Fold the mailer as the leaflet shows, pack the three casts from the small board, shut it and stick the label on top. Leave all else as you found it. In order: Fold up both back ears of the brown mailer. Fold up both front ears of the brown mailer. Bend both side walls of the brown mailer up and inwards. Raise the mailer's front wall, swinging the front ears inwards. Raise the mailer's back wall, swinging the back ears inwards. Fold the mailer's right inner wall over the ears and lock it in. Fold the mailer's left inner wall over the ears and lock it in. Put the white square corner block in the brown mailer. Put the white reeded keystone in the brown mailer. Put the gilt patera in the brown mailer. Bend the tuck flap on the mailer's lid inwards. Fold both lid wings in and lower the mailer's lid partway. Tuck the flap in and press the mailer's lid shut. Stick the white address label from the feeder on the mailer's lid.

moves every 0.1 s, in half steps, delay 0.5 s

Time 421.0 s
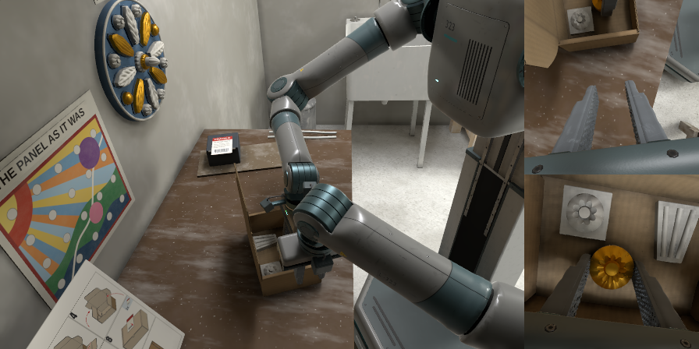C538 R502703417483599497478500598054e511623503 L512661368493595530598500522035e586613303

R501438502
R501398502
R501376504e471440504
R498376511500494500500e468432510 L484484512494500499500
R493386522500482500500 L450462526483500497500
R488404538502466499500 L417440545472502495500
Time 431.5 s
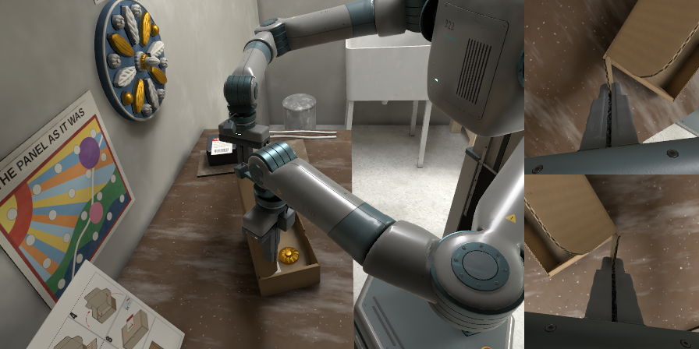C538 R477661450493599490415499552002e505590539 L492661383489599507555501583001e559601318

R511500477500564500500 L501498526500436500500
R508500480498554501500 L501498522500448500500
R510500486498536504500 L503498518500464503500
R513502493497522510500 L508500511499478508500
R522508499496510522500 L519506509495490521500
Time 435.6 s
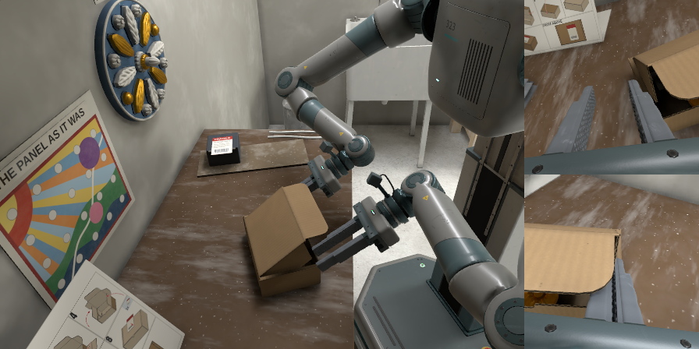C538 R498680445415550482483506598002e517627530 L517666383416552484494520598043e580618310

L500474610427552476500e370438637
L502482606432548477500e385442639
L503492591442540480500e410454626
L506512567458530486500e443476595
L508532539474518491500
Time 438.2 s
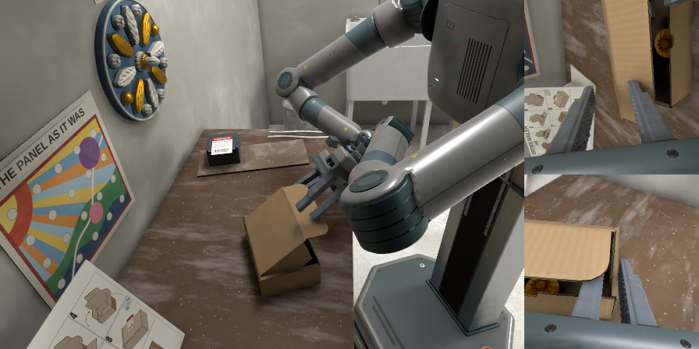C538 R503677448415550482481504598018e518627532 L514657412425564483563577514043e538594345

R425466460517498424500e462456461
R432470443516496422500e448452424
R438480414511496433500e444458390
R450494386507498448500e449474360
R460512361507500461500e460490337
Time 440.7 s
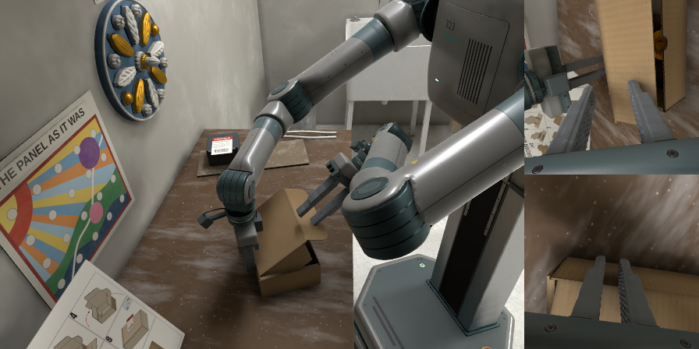C538 R476693403500600500478500598018e512616480 L514662411425564483563577514043e539598345

L482524496
L486520498
L490520497
L496530498
L503536500500500497500
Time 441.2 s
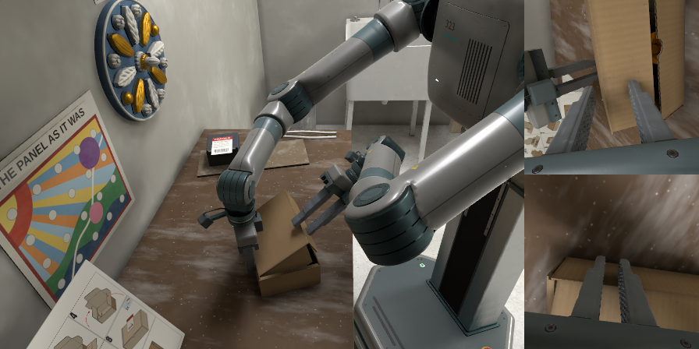C538 R476693403499600500478500598018e512616480 L510670411425565484563576514043e540600344

L517536503503500490497
L526530506504500482509
L532522507508500470500e504484482
L532518507508500460500
L529514506511500453500
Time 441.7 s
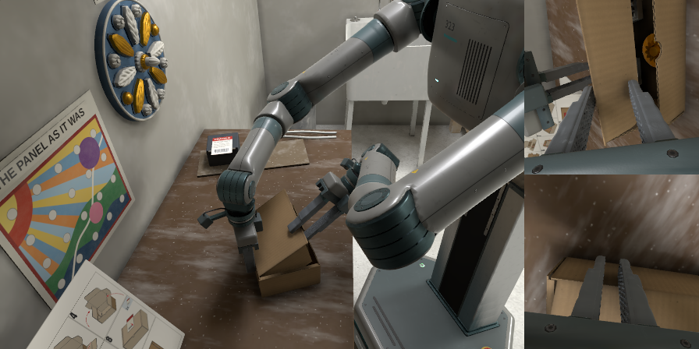C538 R476693403499600500478500598018e512616480 L508675410425564484563577514044e541602344

L523514505510500451500
L522520507511500453500
R501498502 L516522506510500459500
L513526505509500464500
L511526505507500473500
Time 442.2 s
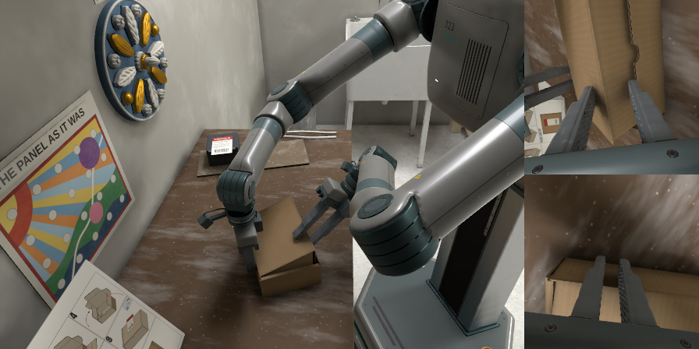C538 R476693403500600500478500598018e512616480 L512681411435574486572567516043e542603342

L508524504504500482500
L507522503
L504516502
L503512500
hold
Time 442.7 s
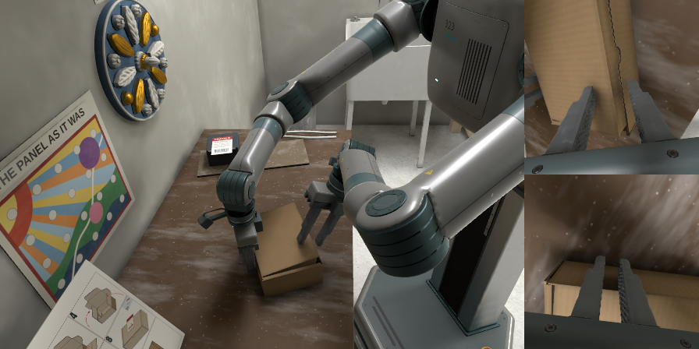C538 R476693403500600500478500598018e512616480 L515685412460591491589541520043e543597338

hold
hold
hold
R501498502
R500500503
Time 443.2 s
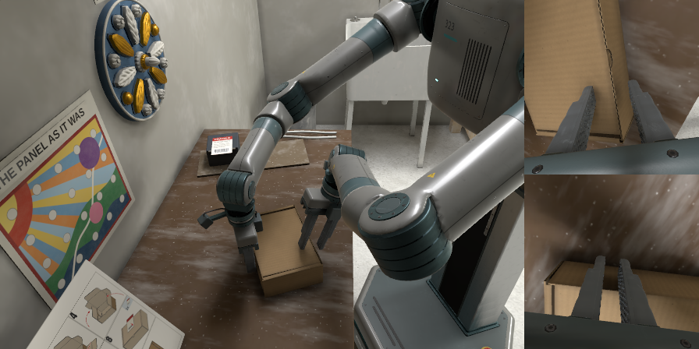C538 R476693403500600500478500598018e512616480 L516689412467594493592534521043e544598337

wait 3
R496448501500500500512 L504460495e496468491
R491400504 L503420483503500498500e501436470
R482368523506502501500 L497400451511502492500
R480374551513502501500 L494412416521504485500
R477402592524504503500 L489430388528504477500
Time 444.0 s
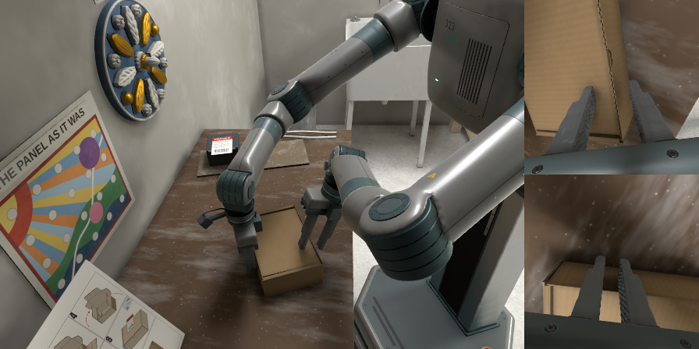C538 R476694403500600500478500598018e512616480 L516689412466594493592534521043e544598337

R473428627533504501500 L485440373533504477500
R470452654538506502500e476458559 L482442368534504476500
R469468670541506503500e474446563 L480444369534504476500
R469480677544506503500e473432561 L480442369534504476500
R469488677544506503500e475424557 L481444376534504478500
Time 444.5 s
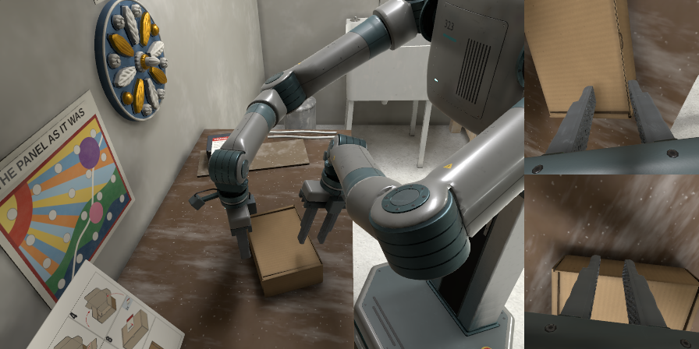C538 R473678406499600502479498598030e507609483 L516677406470595498593530521043e547588327

R467494678544506503500e480430554 L488458410524504485500
R467496678544508503500e484434546 L494474450
R467498678545508505500e489442540
R466496679545508505500e491450529
R465498678546506506500e497470530 L502498503500500500500
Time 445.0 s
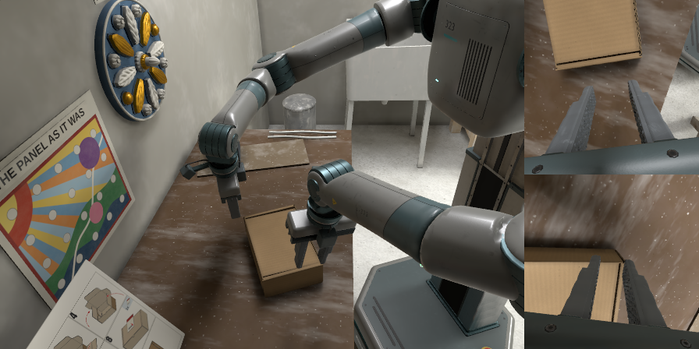C538 R467667434497597526482474595030e502599495 L513666380487597520597509523043e571576302

R465498675546506506500e499490526
R467508671549504507500e503512522
R466516666549504507500e506530515
R466530662550504508500e508546501
R468538651546504509500e510558493
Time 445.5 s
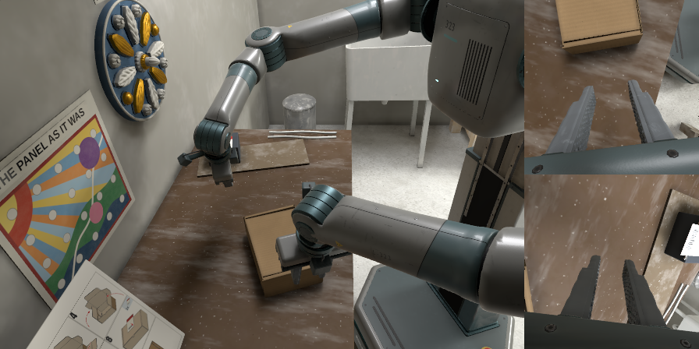C538 R460667468496584554488446583030e499586506 L511661368493595531598500522043e580574296

R477532609535502507500
hold
R496506522
hold
hold
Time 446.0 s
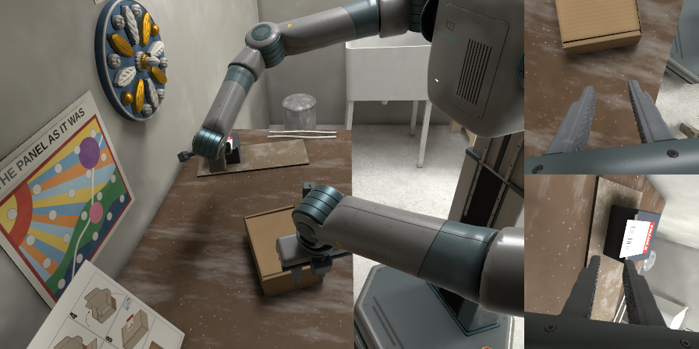C538 R452669502495562578494422562030e499587511 L511661368493595531598500522043e580574296

hold
hold
hold
L500498503
hold
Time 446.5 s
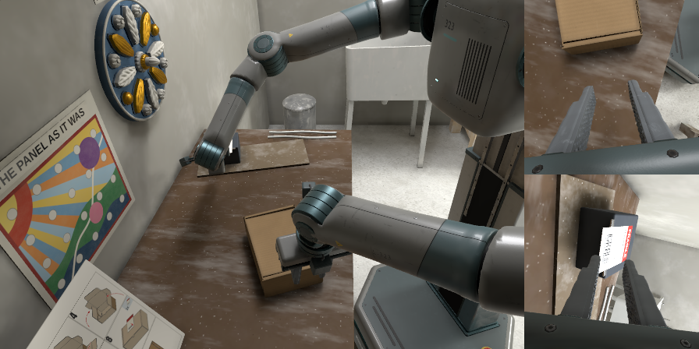C538 R449673515494550587497413550030e500592511 L511661368493595531598500522043e580574296

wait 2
R501514512500502500500
R501530522
R500546532
R500548537500502500500
R497536544 L502498503
R499522550
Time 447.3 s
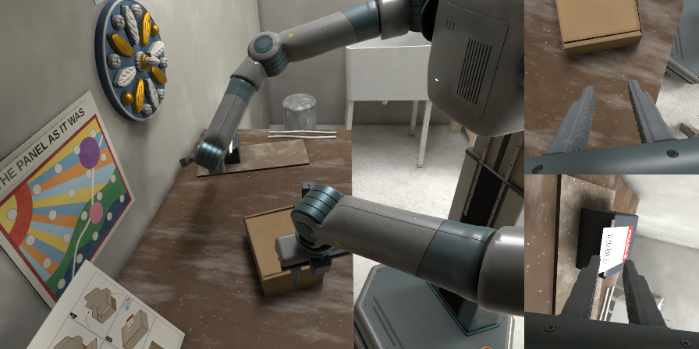C538 R449673515494550587497413550030e500592511 L511661368493595531598500522043e580574296

R499508547498500501500
R501502539
R501492526
R502484513
R503484508
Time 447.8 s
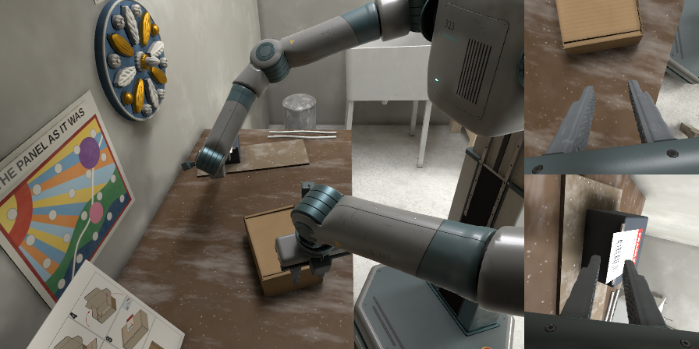C538 R448681521496550587497413549030e501598511 L511661368493595531598500522043e580574296

hold
hold
hold
hold
R503498500500500500470 L503498500497500500500
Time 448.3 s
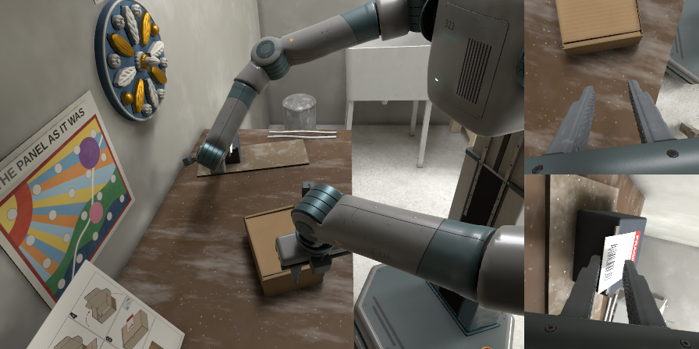C538 R448682527495550586497413550030e502597517 L511661369493595531598500522043e580574296

R503496500
R501486502 L504496502
R500476500e496482498
R500462497497500500500e492470499
R501452492494500499500e491460504
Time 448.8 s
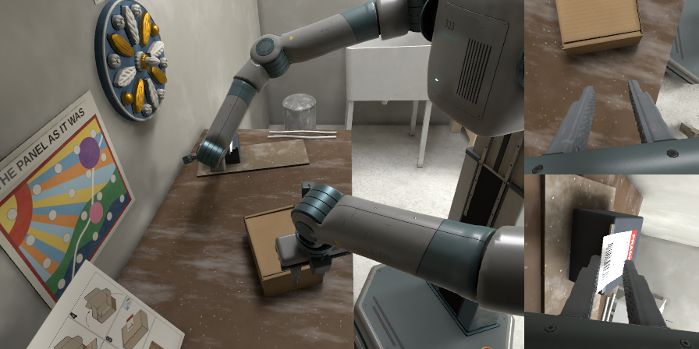C538 R448680528495550586497413550030e501596518 L511661369493595531598500522043e580574296

R503438483489500498500e493452522
R503428480482500498500e495444538
R502414479473500500500e500428559
R505408477466496497500e503418566
R521424450463482492500 L501498502
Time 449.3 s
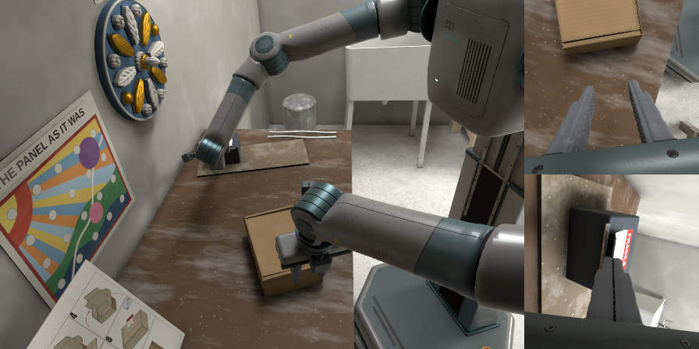C538 R448678527495550586497414550000e501594518 L511661369493595530598500522043e579574297

R540446418464462484500
R556468389466448480500
R563478374469438480500
R564486369473436483500e501470509
R564492366476432487500
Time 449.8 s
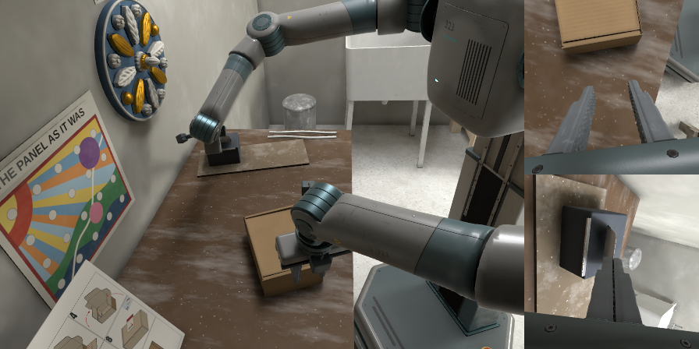C538 R448664523495561579496421561000e500581527 L511661369493595530598500522043e579574297

R564496363479430491500
R565498360481428494500
R565500358483428497500e491496467
R564500356487428499500e487494455
R564500356491428504500
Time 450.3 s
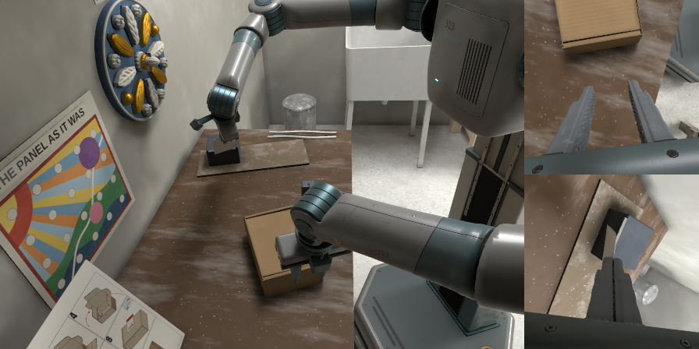C538 R457656503480579558466439571000e502571537 L511661369493595530598500522043e579574297

R566498355493428507500
R569500355494428512500
R570502357497428517500e485510417
R573508357500430520500e488514400 Le497506502
R574514359503430525500e490520387
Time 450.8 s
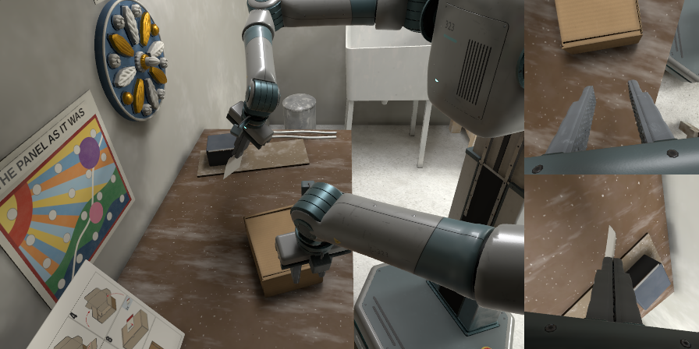C538 R470656476461585534433448553000e501568533 L511661369493595530598500522043e579574297

R577522359504432529500e495530373
R574524366505436531500 Le495498503
R558518402503454522500
R533508447
R514504482
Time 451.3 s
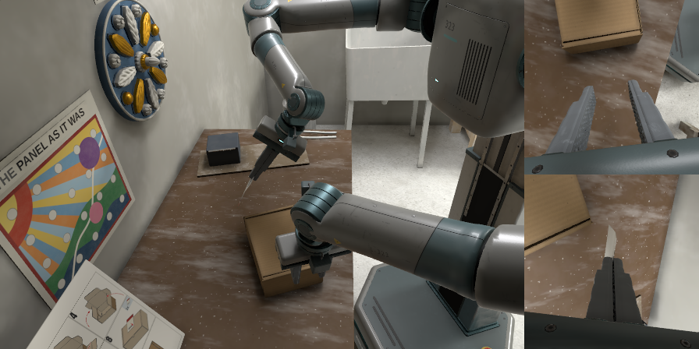C538 R483656447443582508420443516000e498569517 L511661369493595530598500522043e579574297

hold
hold
hold
R504510499498496501500 L503498500500500500474
R507520500
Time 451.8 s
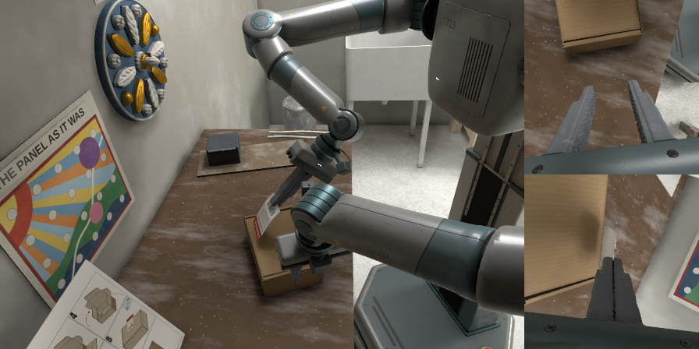C538 R495660424431571486430430485000e498574495 L511661368493595530598500522043e579574297

R508530501498496501500
R507532503 L498500511
R515532504 L484508546492500499500
R525534507 L467520588486500498500
R534538510 L451528621479500495500e365508604
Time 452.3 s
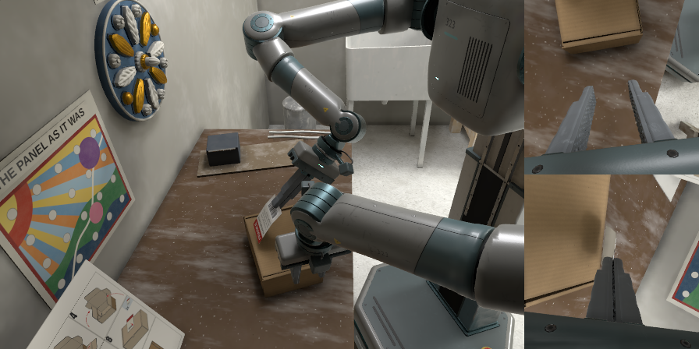C538 R496661423431571485431430485000e498575495 L511661368493595530598500522043e579574297

R534542513 L443534637477498495500e354508626
R531544510 L442534639477498495500e357508641
R527546507 L443534641476498497500e369510650
R523542505 L445532640476500497500e378512663
R517536503 L446532637476500497500e391518671
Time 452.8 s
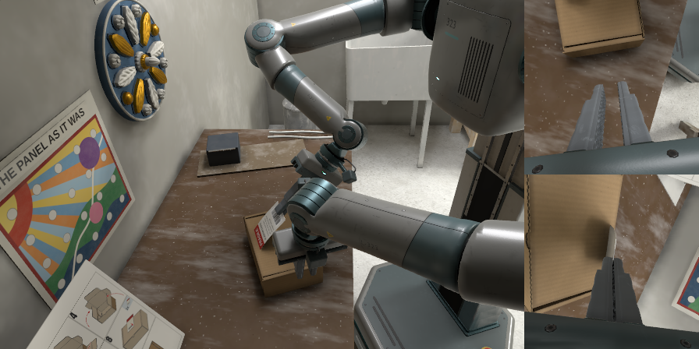C538 R498667423431571483431429484000e499580494 L509662373494596527598500522017e573574300

R511530505 L449536632478500496500e408524671
R505524504 L456544620480498497500e427532663
R504514502 L473562586e454542621
R503508500 L489576550
L500570520
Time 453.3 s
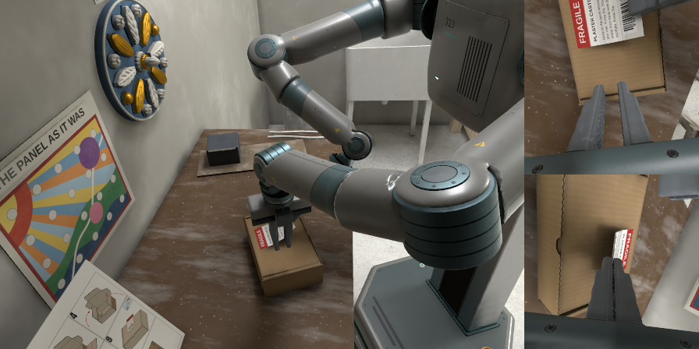C538 R503676425431570483431429484000e500589492 L497669400498599512597499523017e546575327

L503554505
L503534500
L502524499
R503498500
L502516499
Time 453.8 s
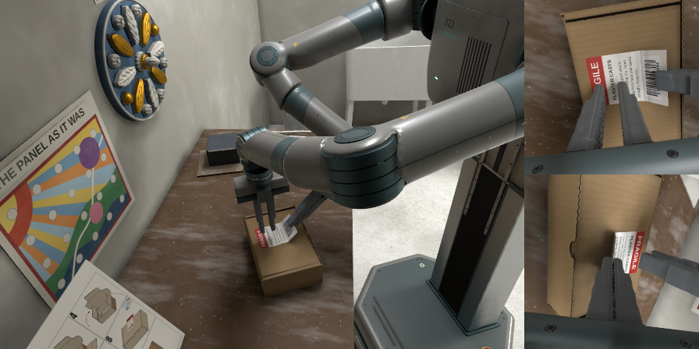C538 R504681425431570483431429484000e501593491 L489680421501600500597499523017e532581355

hold
hold
R500500500
hold
hold
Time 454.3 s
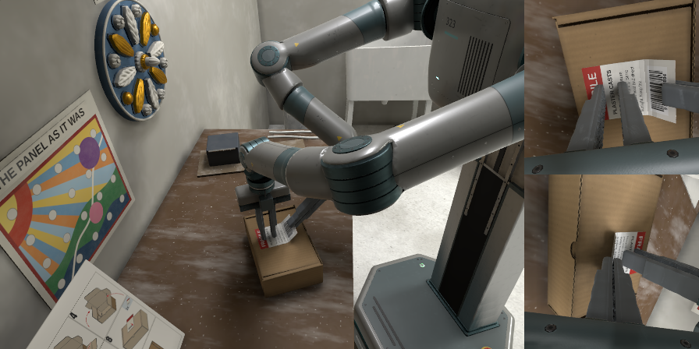C538 R504681425431570483431429484000e501593491 L489686422500600500597500523017e532586357

hold
R500498500500500500524
hold
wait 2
R504498502
R515496504
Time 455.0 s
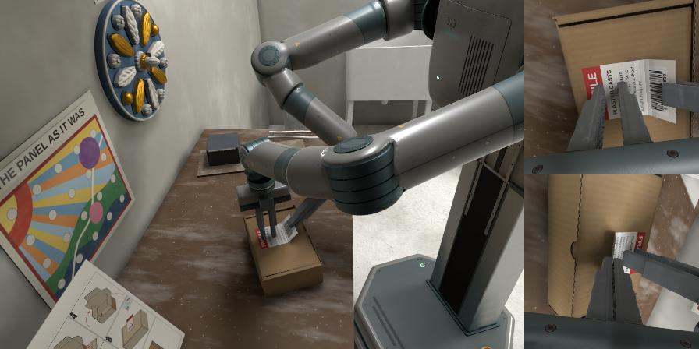C538 R504681425431570483431429484000e501593492 L489686422500600500597500523017e532586357

R526494506
R539494509
R544490510
R541488510
R533478523500500497500e500494503
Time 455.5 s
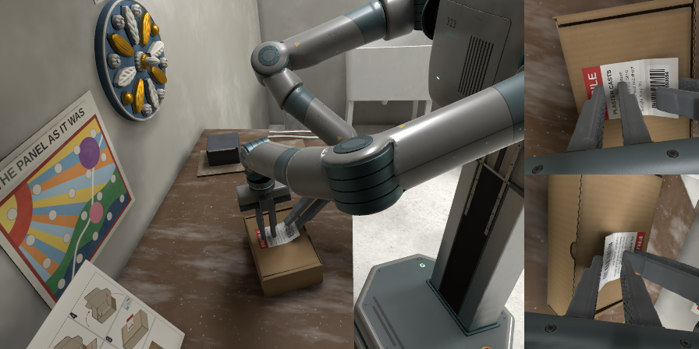C538 R504681425431570483432429484024e501593491 L489686422500600500597500523017e532586357

R521460554501500494500e488466538
R498444587503500490500 L503510500
R474444615504500482500 L503498500
R454452629506500474500e485392675 L508486501
R445460633508500470500e497380696 L521476505
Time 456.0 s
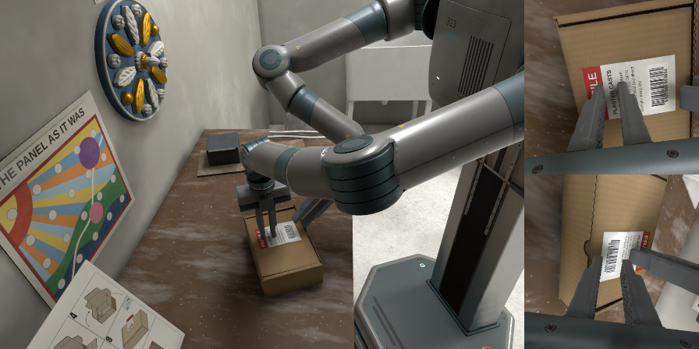C538 R511680426431570483431429484024e502595490 L489686422500600500597500523017e532586357

R444460631508500467500e522398710 L540470508
R444460631508500467500e543410715 L563474512
R445458630507500468500e565432714 L574488514e502490489
R442460632507500468500e577434693 L572506515e503502493
R449464615505500472500 L557520511e503516498
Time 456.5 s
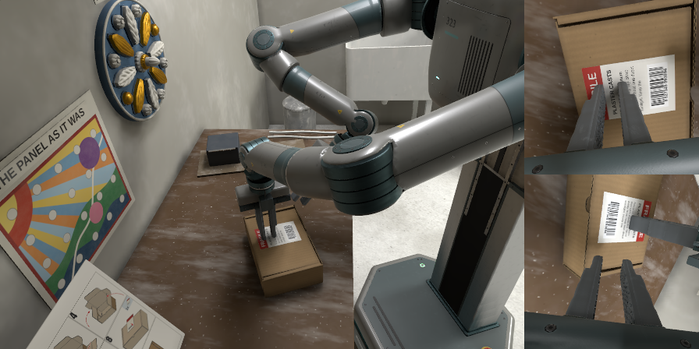C538 R509671442437576485426435482024e499584507 L489686422500600500597500523017e532586356

R464474577503500480500 L535526507
L518528502
L508526497
L502520496
L503516498
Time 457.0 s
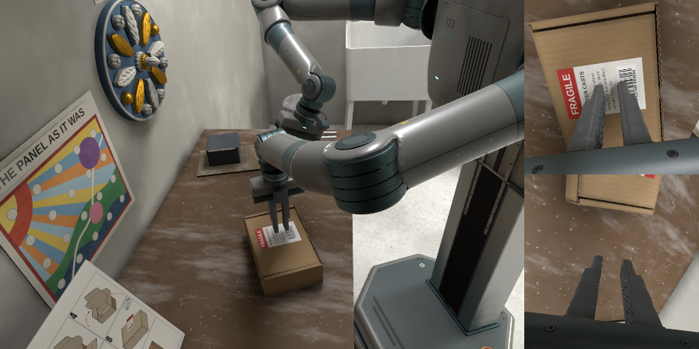C538 R497664469456589489414454479024e506566549 L499683424500600500597500523017e533583353

L503510498
L503492498
L503482498499500498500
L503480498
hold
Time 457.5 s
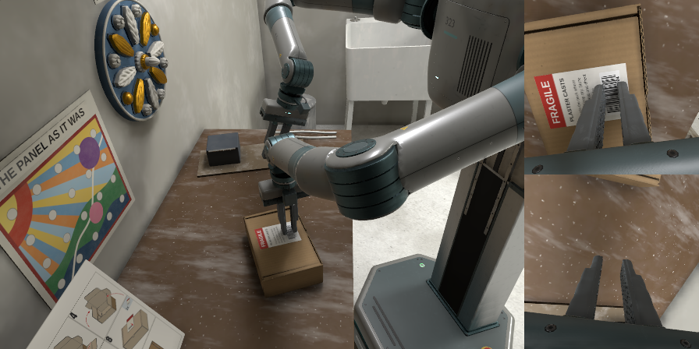C538 R493661478463593490410462478024e513561561 L503687426500600500597500523017e534586353

hold
hold
hold
hold
hold
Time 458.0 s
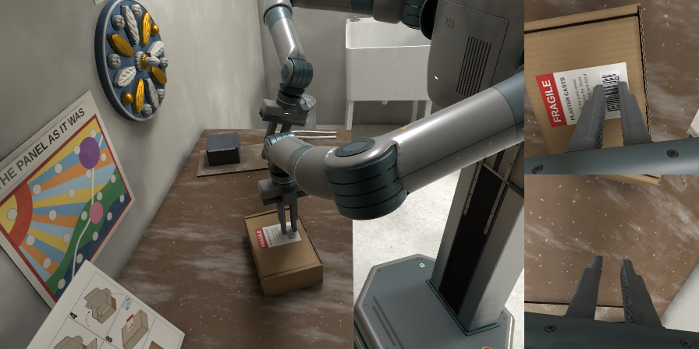C538 R492661479464593491410462478024e513561561 L503685426500600500597500523017e533585353

L502498496
R503500498
L504498495
L502498496
R502498496
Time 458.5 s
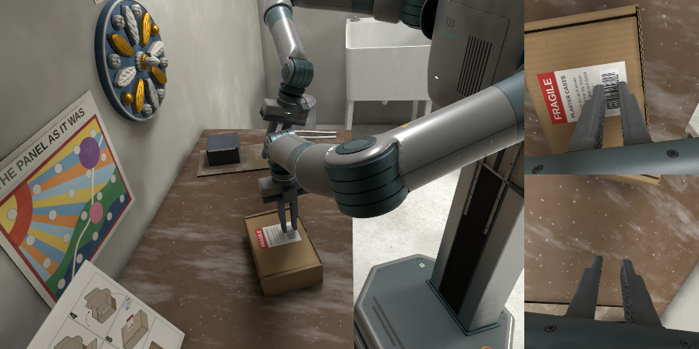C538 R492661479463593491410462478024e513561561 L503684426500600500597500523017e533584353

hold
hold
R502498499500500500540 L507458485503500500540
R503498500500500500540 L511422467504500502540
R503498500500500500540 L521410426510500503540e535440404
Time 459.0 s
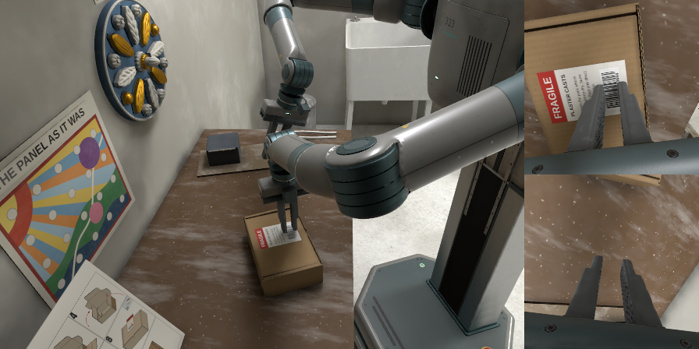C538 R493661478463593491410462478024e513561560 L503684425500600500597500523017e533584353

R504498499500500500535 L532428386512500503540e559448369
L541450358514500502540
L543460347517500503513
L544462345517500503500
R502498499 L544462345517500503500
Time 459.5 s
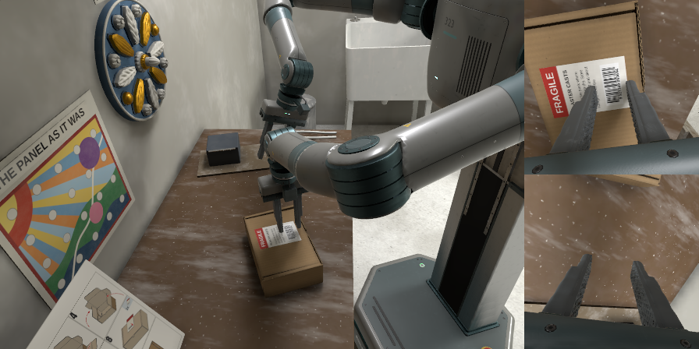C538 R492661478464593491410462478065e512561560 L503680424500600501597500523053e534581350

L546462347517500503500e639478364
L544464345517500503500
L544464345517500503500
L542466352514500502500
L534474392511500502500
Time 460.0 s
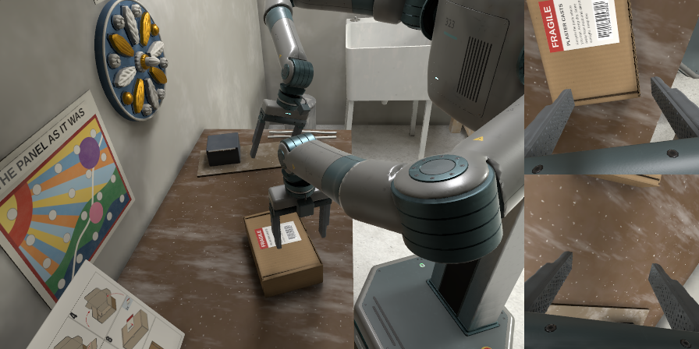C538 R493661478464593490410462478100e513561561 L510668398497599510597501523100e551573321

R503498500 L520484439
hold
hold
hold
hold
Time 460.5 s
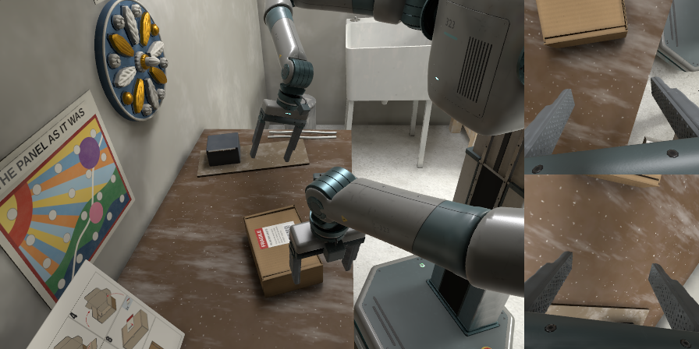C538 R493661478464593490410462478100e513561561 L519661368495598521597500523100e580570296

hold
hold
R504496502 L502498503
hold
hold
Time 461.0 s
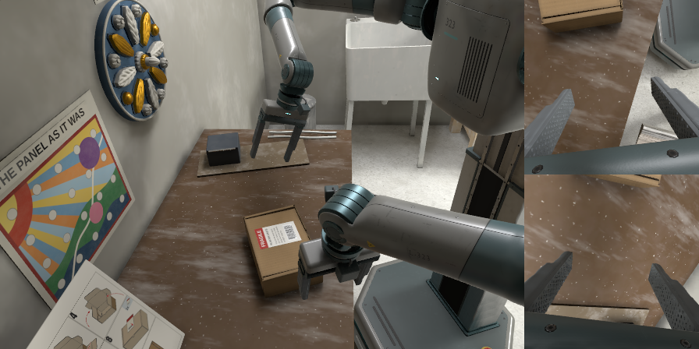C538 R493661478464593491410462478100e513561560 L521659360494597524597500523100e589570292

hold
hold
hold
hold
hold
